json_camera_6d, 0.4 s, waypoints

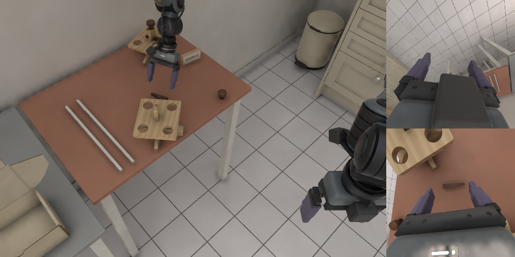R -119 -174 1192, -19 85 49, -91 -34 23, 84. L 262 158 593, 0 59 81, -100 0 0, 94. Base. Camera 935, 0 -59 -81
{"right": {"position": [-0.119, -0.174, 1.192], "rotation": [-0.364, 0.404, -0.839, -0.911, -0.342, 0.230], "gripper": 0.084}, "left": {"position": [0.262, 0.158, 0.593], "rotation": [0.000, 0.807, -0.591, -1.000, 0.000, 0.001], "gripper": 0.094}, "base": [0.000, 0.000, 0.000]}

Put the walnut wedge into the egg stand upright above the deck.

{"right": {"position": [-0.120, -0.172, 1.216], "rotation": [-0.390, 0.335, -0.857, -0.894, -0.362, 0.265], "gripper": 0.084}, "left": {"position": [0.262, 0.158, 0.593], "rotation": [0.000, 0.806, -0.592, -1.000, 0.001, 0.001], "gripper": 0.094}, "base": [0.000, 0.000, 0.000]}
